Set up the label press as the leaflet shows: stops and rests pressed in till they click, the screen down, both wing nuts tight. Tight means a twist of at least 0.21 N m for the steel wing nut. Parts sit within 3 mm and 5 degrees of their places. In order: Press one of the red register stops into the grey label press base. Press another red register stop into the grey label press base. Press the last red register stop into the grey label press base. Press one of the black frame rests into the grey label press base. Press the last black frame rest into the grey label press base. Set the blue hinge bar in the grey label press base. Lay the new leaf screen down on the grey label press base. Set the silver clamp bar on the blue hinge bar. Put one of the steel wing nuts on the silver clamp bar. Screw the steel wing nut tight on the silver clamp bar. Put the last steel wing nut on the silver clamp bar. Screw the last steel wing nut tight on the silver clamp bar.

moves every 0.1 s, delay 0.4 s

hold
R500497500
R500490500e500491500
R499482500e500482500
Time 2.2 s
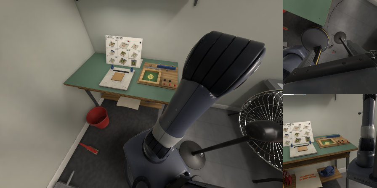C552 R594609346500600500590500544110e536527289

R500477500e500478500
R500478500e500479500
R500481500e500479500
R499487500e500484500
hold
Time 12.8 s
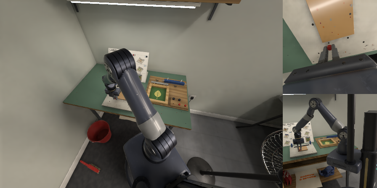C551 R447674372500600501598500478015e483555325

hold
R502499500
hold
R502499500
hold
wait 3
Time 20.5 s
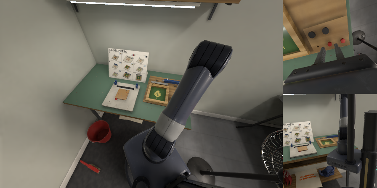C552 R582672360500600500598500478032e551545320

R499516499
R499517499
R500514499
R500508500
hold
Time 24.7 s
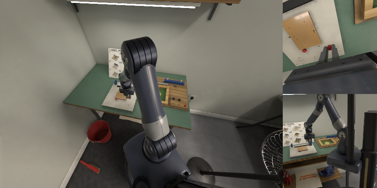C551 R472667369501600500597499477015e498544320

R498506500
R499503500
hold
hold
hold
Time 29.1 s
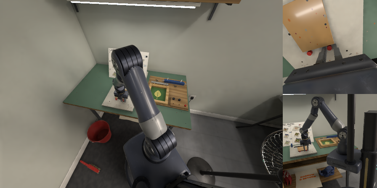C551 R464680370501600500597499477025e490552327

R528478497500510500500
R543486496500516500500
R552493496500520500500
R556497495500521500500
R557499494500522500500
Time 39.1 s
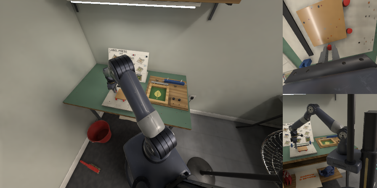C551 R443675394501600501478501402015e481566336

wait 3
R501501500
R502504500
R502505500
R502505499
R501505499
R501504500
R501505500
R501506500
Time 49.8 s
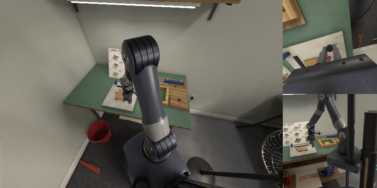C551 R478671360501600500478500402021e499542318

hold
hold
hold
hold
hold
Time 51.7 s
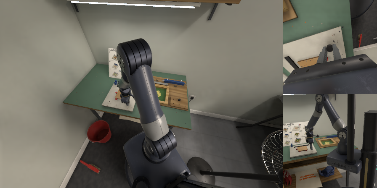C551 R475675360501600500478500402021e497544320

R500505500
R500505500
R501505499
R501506499
R501508499
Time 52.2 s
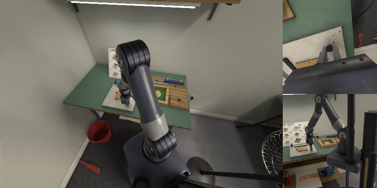C551 R475678359501600500478500402021e495546322

R501509499
hold
R501500500
hold
hold
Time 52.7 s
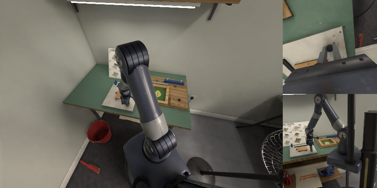C551 R475680360501600500478501402021e495547324

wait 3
R500500499
R500500499500500500514
R500500499500500500510
hold
R501499500
R501498500
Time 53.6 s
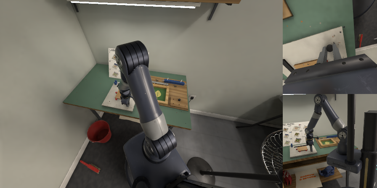C551 R475680359501600500478500402024e495547323

R501491500
R502484500
R506477500
R512473501
R526477502
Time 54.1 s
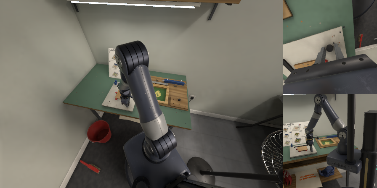C551 R475678359501600500478500402031e495546322

R539485503
R548492505
R552497506
R554500506
R554500506
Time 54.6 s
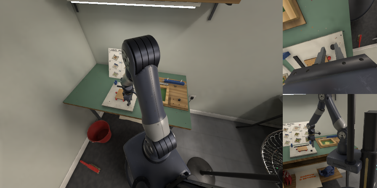C551 R485667360501600500478500402031e505539315

R554500506
R553500506500500499505
R554500506
R554500506500500499503
R554500505
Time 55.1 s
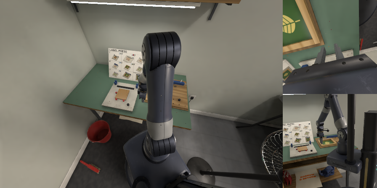C551 R514666363500600500478500402031e519537316

R554500506
R554500506
R554500506500500500504
R555500506
R554500507
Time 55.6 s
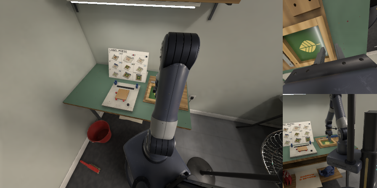C551 R543666366501600500478500402034e532538318

R553500506
R552501506
R545506505
R535510504
R521510502
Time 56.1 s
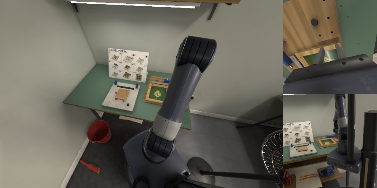C552 R568667371500600500478500402038e542544323

R511509501501500499500
R505506501
hold
R500500500
hold
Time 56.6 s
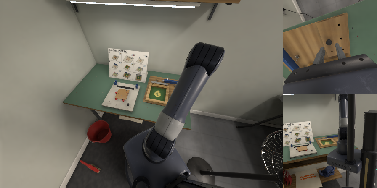C552 R584672373500600500479500402038e552550326

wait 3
R499500499
hold
hold
R499499500
hold
R499501500
R500508499
R501516499
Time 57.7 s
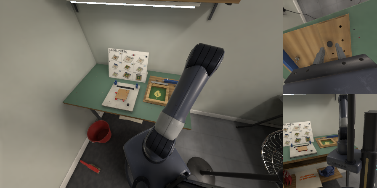C552 R585672373501600500479500402038e552550327

R501518499
R500514500
R500508500
hold
hold
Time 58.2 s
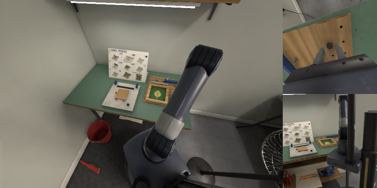C552 R585678373501600500479500402038e554553329

R499500499500500500462
hold
hold
R500499500
hold
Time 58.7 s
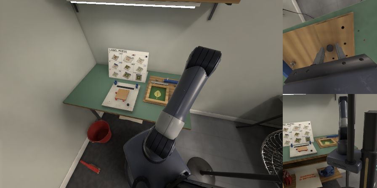C552 R585680373501600500479500402033e555554330

hold
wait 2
R499493499
R498485499
R495477499
R490474500
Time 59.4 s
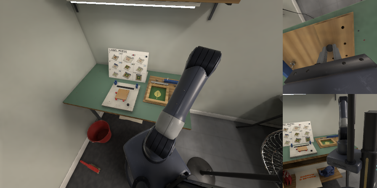C552 R585680373501600500479500402021e555554330

R477477499
R464484498
R453491498
R447497499
R446500499
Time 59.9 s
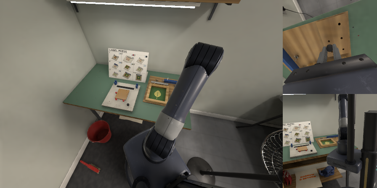C552 R580669373501600500478500402021e549547325

R446500498
R446499498
R446499498
R447500498
R446500499
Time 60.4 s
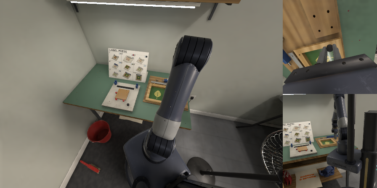C552 R552667373501600500479501402021e534542323

R446500498
R447500498
R447500499
R447499499
R446499499
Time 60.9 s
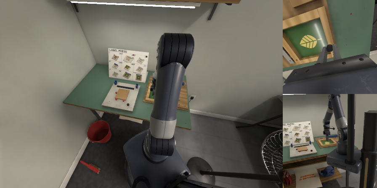C551 R527666370501600500478501402021e524539320

R446500499
R447500499
R447499499
R446500498
R446500499
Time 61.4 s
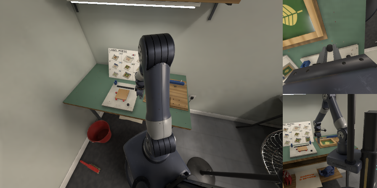C551 R498666370502600500478501402021e510540320

R446499499
R447500499
R447500498
R447499498
R449500499
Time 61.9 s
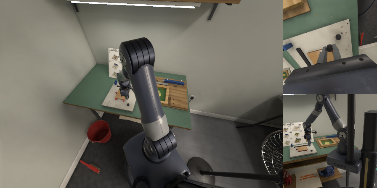C551 R468666370501600501478501402021e496544320

R454504499499500501500
R463512499
R474519499
R485517499
R493511499
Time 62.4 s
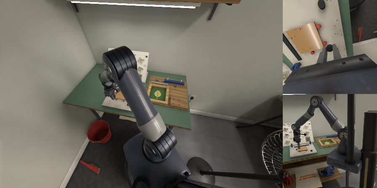C551 R440667369501600500478500402021e481552321

R498505500
R500502500
hold
R501500499
hold
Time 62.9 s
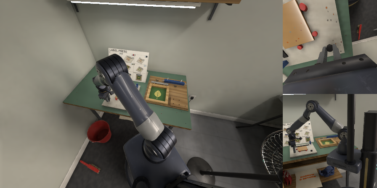C551 R432675369501600500478500402021e475559324

hold
hold
R501499500
R502499500
R503499500
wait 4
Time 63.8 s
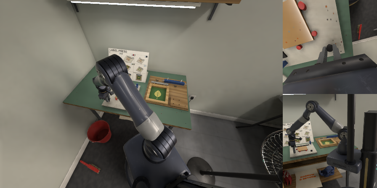C551 R432675369501600500478500402021e475559324

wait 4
R501500500
R501502500501500500500
R501504500
R501505500
R501505500
R501505500
R501505500
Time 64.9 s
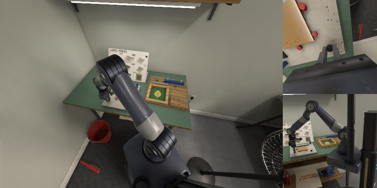C551 R432676369501600500478501403021e475560324

R501506500
R501507500
R501508500
hold
hold
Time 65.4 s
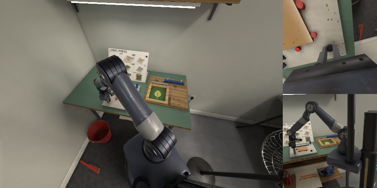C551 R432679370501600500478501402021e474561325

R501499500
hold
hold
hold
hold
hold
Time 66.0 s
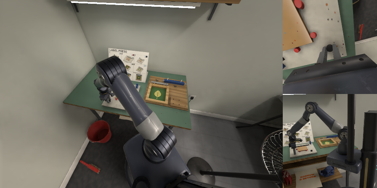C551 R432680370501600500478501402021e473562326

hold
R501500500500500500515
R501500499500500500510
R501499499
hold
R501498500
R501491500
R502482500
R506473501
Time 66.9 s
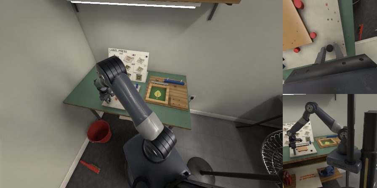C551 R432680370501600500478500402031e474562325

R512469503
R524473508
R536481513
R546490517
R552496519
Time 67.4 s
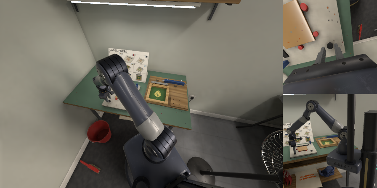C551 R433671370501600500478501402031e478556322

R553499519500501500500
R553499520
R553500519
R553500519
R553499520
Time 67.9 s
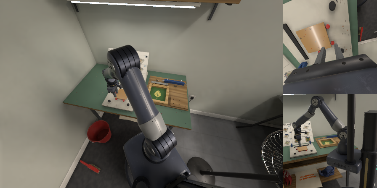C551 R455664378501600500478500403031e492549325

R553499519
R552500519
R553500519501500499504
R552499519
R552499520500501500500
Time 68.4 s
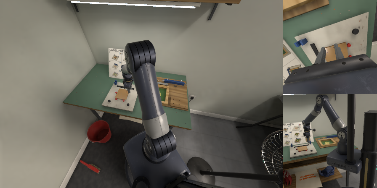C551 R484664389500600500477500403031e506548330

R553500520
R553500519
R552499519
R551499518
R552499519
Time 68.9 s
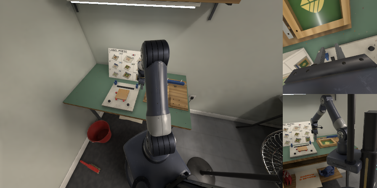C551 R513664399500600500476500403035e519551336

R553500519
R552500519
R551499519501500499504
R553499519
R552499519501501500497
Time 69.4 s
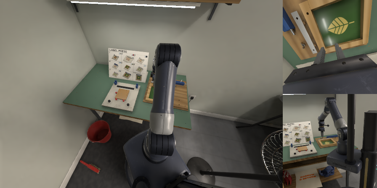C551 R542664409500600500476500403035e533557341

R552499519
R550500519
R544506516500500499500
R536511513
R522511508
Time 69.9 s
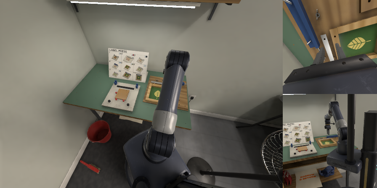C551 R570664420500600501475501403035e548570348

R512510504
R505506501
hold
R500499500
hold
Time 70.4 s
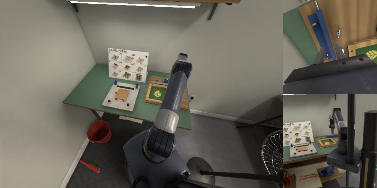C552 R584669429500600500476500403035e552586355

hold
hold
hold
R499499499
R498499498
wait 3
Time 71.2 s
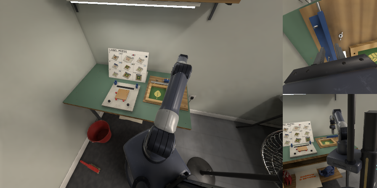C552 R585671430501600500476501403035e552586355

R500506498
R501513498
R501517498
R501516498
R500514498
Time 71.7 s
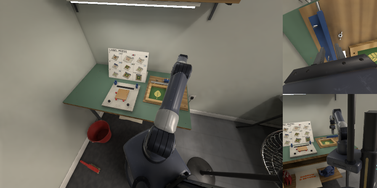C552 R585672429501600500476501403035e552586355

R500510499
R499505500
hold
hold
R500499499500501500465
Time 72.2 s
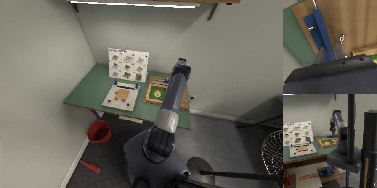C552 R585680429501600500476500403035e553590356

hold
hold
hold
hold
hold
hold
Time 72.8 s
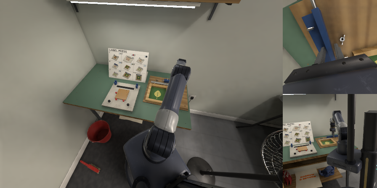C552 R585681429501600500475500403022e553591357

hold
R499491498
R499482498
R498469499501499500500
R495459497501497500500
R488457492500491500500
R481461487500485500500
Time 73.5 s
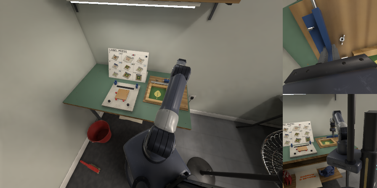C552 R585679428501600500475500403016e553589356

R474474483500477500500
R468486479500471500500
R465494478500469499500
R466496478500469499500
R466498478500469500500
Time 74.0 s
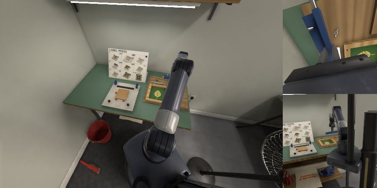C552 R579660425500600501492501400016e547572349

R466498479500469500500
R465498481499469500500
R465498483499468500500
R465498486500469501500
R464497489500469501500
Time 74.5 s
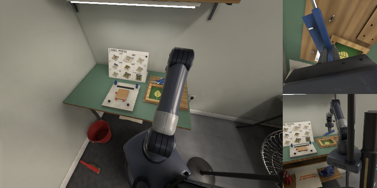C551 R565658411501600501549500413016e542557339

R463498492500469501500
R463498494500469501500
R463498496500469501500
R462498498501468500500
R462498501501469501500
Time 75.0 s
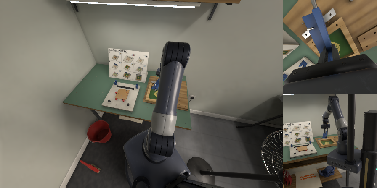C551 R545658404500600500590500457016e532551335

R461498503501469501500
R461498505501469501500
R460498506501468501500
R460498507501469501500
R460498508501469501500
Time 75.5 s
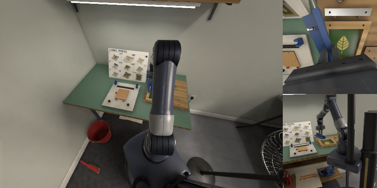C551 R525658404499600501599501515016e523550335

R461498508501469501500
R461498508502469501500
R461498508502469502500
R459498508502469501500
R455498510501475501500
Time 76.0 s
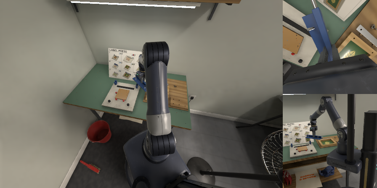C551 R503658409497600501573501569016e513554338

R452498510501483501500
R455504509501491501500
R463509507
R477510505
R489508502
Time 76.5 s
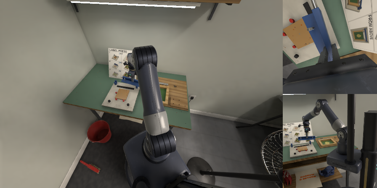C551 R480658414495600501528500596016e502561342

R496504501
R498501500500500500500
hold
R501499499
hold
